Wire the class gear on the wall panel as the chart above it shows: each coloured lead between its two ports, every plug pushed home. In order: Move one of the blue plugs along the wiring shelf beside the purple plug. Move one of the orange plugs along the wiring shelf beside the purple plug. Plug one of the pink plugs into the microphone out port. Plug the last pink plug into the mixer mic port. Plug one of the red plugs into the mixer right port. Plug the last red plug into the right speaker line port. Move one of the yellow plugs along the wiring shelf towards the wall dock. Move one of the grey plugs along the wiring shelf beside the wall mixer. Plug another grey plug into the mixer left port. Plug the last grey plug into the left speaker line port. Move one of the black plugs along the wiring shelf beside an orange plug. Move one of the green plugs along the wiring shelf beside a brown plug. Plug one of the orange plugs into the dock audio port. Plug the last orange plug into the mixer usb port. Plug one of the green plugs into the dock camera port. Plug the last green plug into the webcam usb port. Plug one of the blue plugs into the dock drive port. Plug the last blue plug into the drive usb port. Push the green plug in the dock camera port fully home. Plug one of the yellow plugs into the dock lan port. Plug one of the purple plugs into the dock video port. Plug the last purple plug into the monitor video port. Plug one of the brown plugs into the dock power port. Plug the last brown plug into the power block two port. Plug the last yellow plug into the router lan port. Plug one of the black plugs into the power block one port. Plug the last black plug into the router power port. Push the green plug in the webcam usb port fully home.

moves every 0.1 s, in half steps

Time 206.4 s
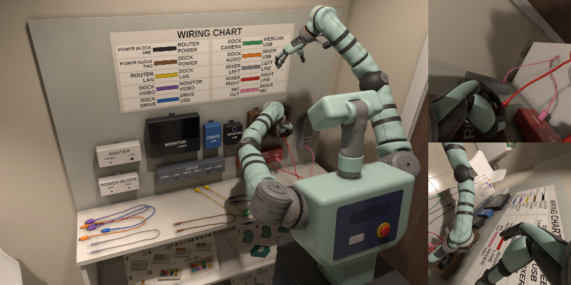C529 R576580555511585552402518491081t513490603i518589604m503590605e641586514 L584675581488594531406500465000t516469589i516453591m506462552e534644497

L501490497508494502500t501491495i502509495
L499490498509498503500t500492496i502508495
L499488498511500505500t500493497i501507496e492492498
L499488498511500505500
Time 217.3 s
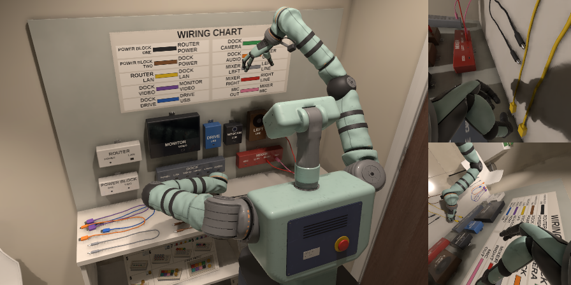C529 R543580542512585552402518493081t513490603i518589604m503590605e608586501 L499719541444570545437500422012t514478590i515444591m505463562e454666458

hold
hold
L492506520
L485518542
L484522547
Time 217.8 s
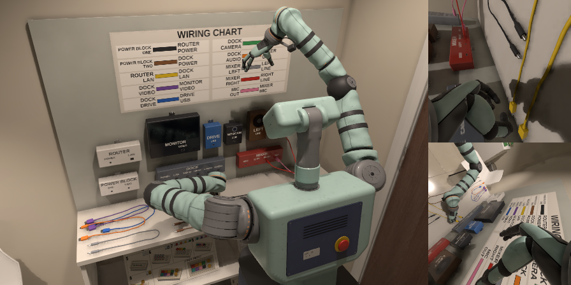C529 R543580542512585552402518493081t513490603i518589604m503590605e608586501 L497721546444570545438500422012t514478590i515444591m505463562e456667460

L485520545503502501500
L489520534
L493520522500502500500
L497520509
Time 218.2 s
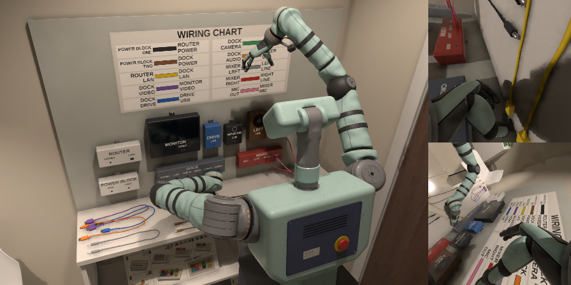C529 R543580542512585552402518493081t513490603i518589604m503590605e608586501 L494727554444569546437500423012t514478590i515444591m505463562e460669463

L501518502
L502514499
L501510497
hold
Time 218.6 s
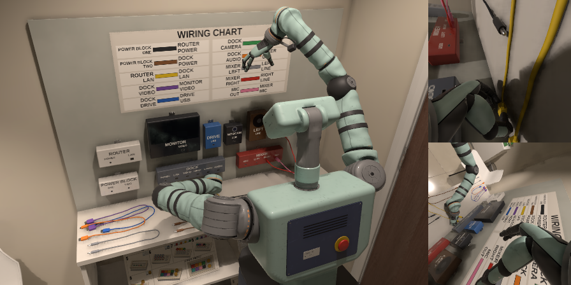C529 R543580542512585552402518493081t513490603i518589604m503590605e609586501 L494730554444569546437500423012t514478590i515444591m505463562e461671463

hold
L502498499
hold
hold
Lt500495500i500505500
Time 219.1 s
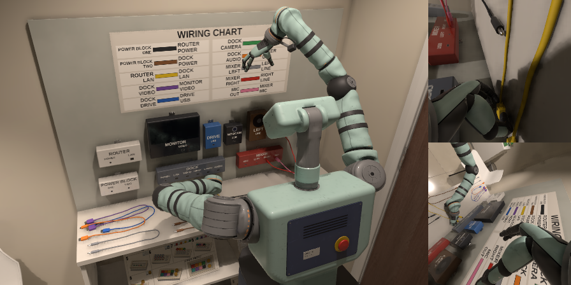C529 R543580542512585552402518493081t513490603i518589604m503590605e608586501 L494731554444569546437500423012t514478590i515444591m505463562e461672463

hold
hold
Li501505500
Lt500500501
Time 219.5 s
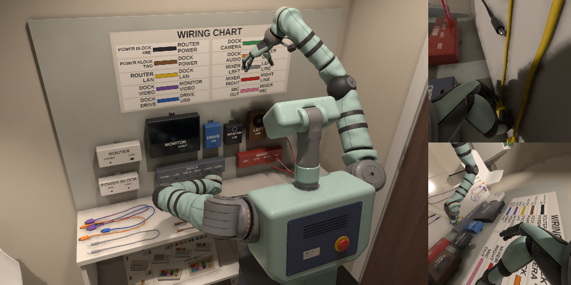C529 R543580542512585552402518493081t513490603i518589604m503590605e608586501 L494731554444569546437500423005t514474590i515449592m505463562e461672463

Lt500501499i500502499
Lt501496497i501505497m500500498
Lt501491495i501508495m500500497
Lt501494497i501505497
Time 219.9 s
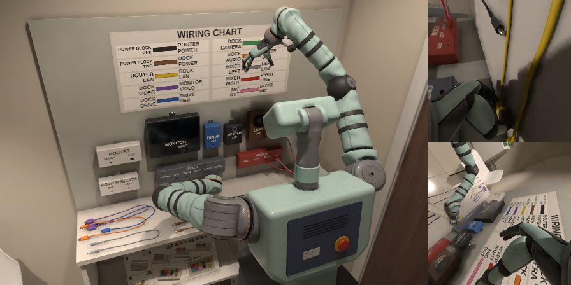C529 R543580542512585552402518493081t513490603i518589604m503590605e608586501 L494731554444569546437500423005t515474589i515450591m505463560e461672463

L501496497t501496500i501504499m500500497
Lm500500497
Lt500497499
Lt500496499i501505498m500500497
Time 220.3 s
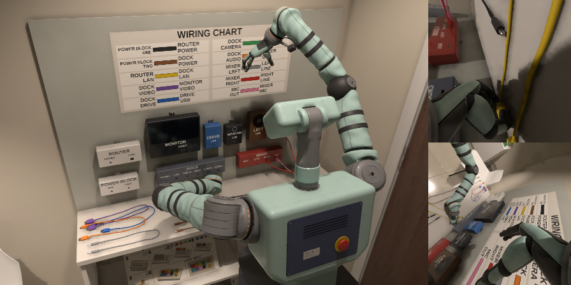C529 R543580542512585552402518493081t513490603i518589604m503590605e608586501 L494731554444569546437500423004t515473590i516450592m505463557e461672463

L499494496t500493497i501508496
L498488489t501491496i502510495m500500498
L494482485500498500500t501490496m500500498
L491476477500496500500e484484491
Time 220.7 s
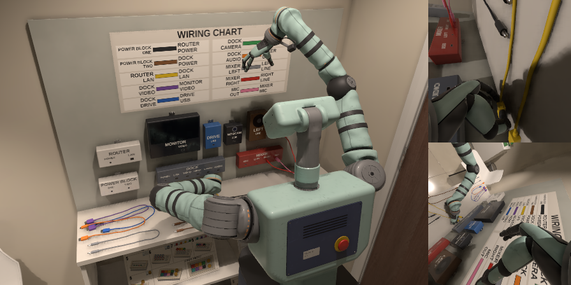C529 R543580542512585552402518493081t513490603i518589604m503590605e608586501 L493729553444569545437500422004t515473590i517450592m505463555e459671461

L487470470502494499500m500499498e478482486
L477466463500490500500t501489495i500511493
L469464456500486500500t501487494i500513492
L467464452500484500500t502485492i501515490
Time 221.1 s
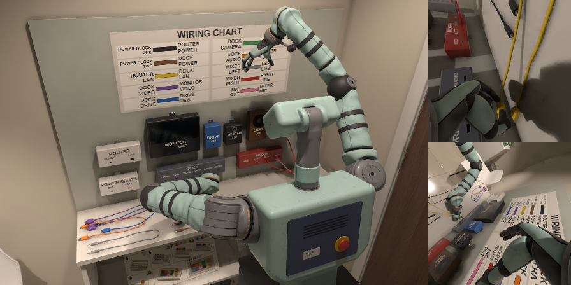C529 R543580542512585552402518493081t513490603i518589604m503590605e609586501 L488722545441569542443501418004t514473590i516450592m505462553e453667456

L469462451500484500500t502483491i502517489
L472458452500482500500t503481489i502519487
L474456452498484501500t503479487i503520485
L478450457498488501500i504520485
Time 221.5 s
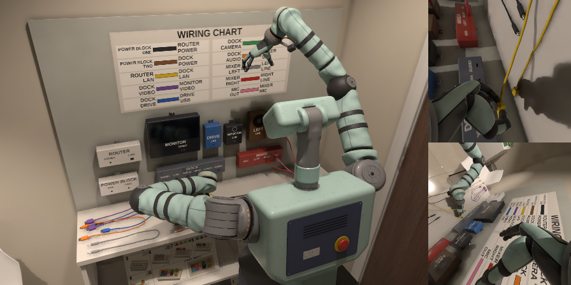C529 R543580542512585552402518493081t513490603i518589604m503590605e609586501 L481713533436570534454500411004t514473590i516450592m505462553e446663449

L478444461500490500500e477462477
L478442464500492500500
L484450473498494501500
L493472486
